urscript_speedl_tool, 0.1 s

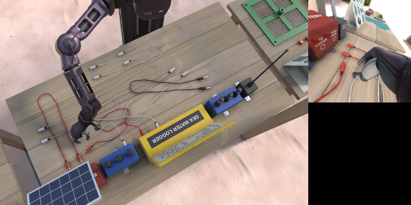R -259 1193 204, 16 93 -34, -91 0 -42, 15, tips 13 19 105, 12 58 105, 5 36 59, -8 34 53, -18 33 48. Base. Camera 1231, 5 95 31, 100 -6 0

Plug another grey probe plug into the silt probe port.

speedl(in_tool([-0.155, 0.022, -0.096, 0.00, 0.00, 0.00]), a=5)
rq_move(209)
set_thumb([0.000, 0.000, 0.000])
set_index([0.000, 0.000, 0.000])
set_middle([0.000, -0.005, 0.018])
set_ring([0.001, -0.003, 0.011])
set_little([0.000, 0.000, 0.000])
set_base([0.000, 0.000, 0.00])
